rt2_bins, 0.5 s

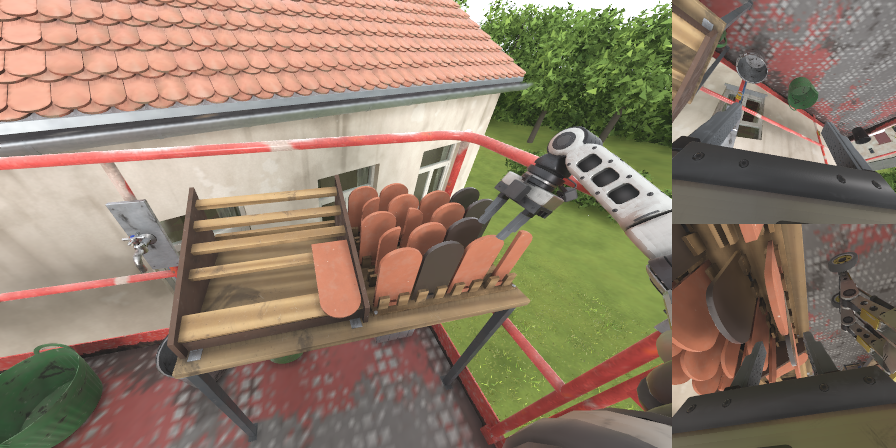R 391 -543 254, 9 39 -92, -99 16 -3, 52. L 365 425 402, 29 25 -93, -36 93 13, 110. Base. Head -21 37. Camera 121 -31 591, 74 -28 -61, -35 -94 0

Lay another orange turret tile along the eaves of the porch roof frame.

0 128 125 127 130 131 129 134 128 128 128 128 128 128 0 128 128 128 128 128
